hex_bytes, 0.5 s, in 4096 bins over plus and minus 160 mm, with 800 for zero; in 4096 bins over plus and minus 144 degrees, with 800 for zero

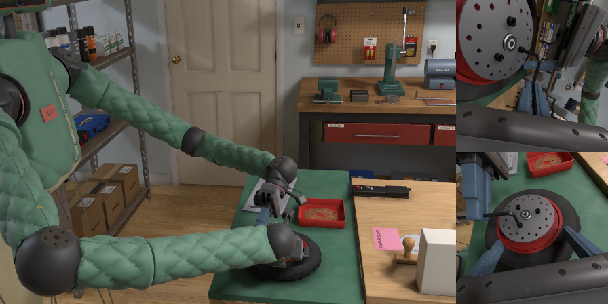R 119 745 1126, 14 65 75, 98 0 -19, 110. L 59 701 1187, -40 50 -77, -16 -87 -47, 4. Base. Camera 809, -1 37 93, 100 4 0

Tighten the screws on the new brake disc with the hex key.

8027FD7FE8008008000008F78787A58008B5793FFF8007FF7FF
